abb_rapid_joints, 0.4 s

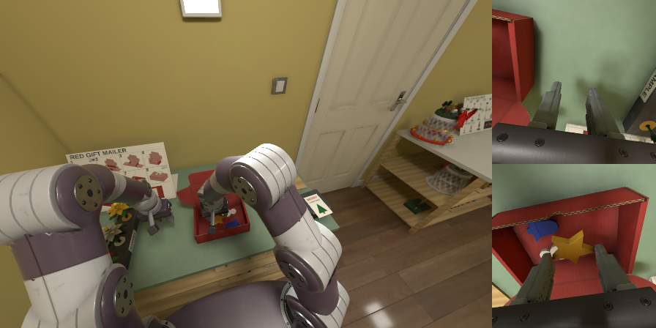R joints -33 23 8 113 -19 25 49, 417 10 113, 24 0 -97, -1 100 -1, 57. L joints 5 21 3 120 7 28 -10, 433 211 126, 15 -4 -99, -1 100 -4, 36. Torso joints 582. Base. Camera 24 -19 727, 73 -18 -66, -23 -97 0
T_ROB_R: MoveAbsJ [-33.5,23.3,7.9,113.2,-19.0,25.0,49.4], vmax, fine, tool0;
T_ROB_R: g_MoveTo 57.1;
T_ROB_L: MoveAbsJ [5.2,20.8,2.8,120.2,6.9,27.8,-10.4], vmax, fine, tool0;
T_ROB_L: g_MoveTo 36.1;
Set_torso [582.4];
Set_base [0.0,0.0,0.0];

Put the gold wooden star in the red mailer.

T_ROB_R: MoveAbsJ [-37.7,35.8,6.0,111.3,-28.7,17.5,63.7], vmax, fine, tool0;
T_ROB_R: g_MoveTo 43.2;
T_ROB_L: MoveAbsJ [5.2,18.4,7.8,117.5,7.0,27.9,-10.4], vmax, fine, tool0;
Set_torso [583.9];
Set_base [0.0,0.1,0.0];
